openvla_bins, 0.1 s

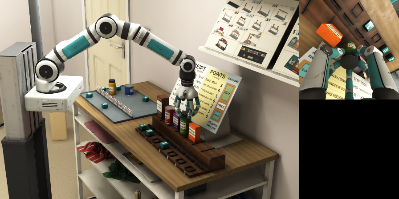R 176 69 2120, 0 93 37, -36 -35 87, 45, tips 0 -31 146, 29 -9 146, 18 25 146, -18 25 146, -29 -9 146. Base. Camera 1003, 0 -93 -36

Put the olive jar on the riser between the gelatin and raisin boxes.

128 129 128 128 128 128 49 128 128 128 128 128 128 128 128 128 128 128 128 128 128 128 128 128 128
